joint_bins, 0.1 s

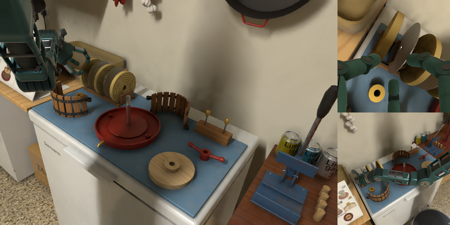R joints -39 28 71 -3 -43 123, 610 322 159, 71 -16 -69, -20 -98 3, 46, tips 0 -31 152, 27 15 152, -27 15 152. Torso joints 811. Base. Camera -188 -418 611, 78 30 -54, 41 -91 8

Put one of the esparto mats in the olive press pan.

128 129 126 130 129 127 79 128 128 128 128 128 128 128 128 128 128 128 128 128
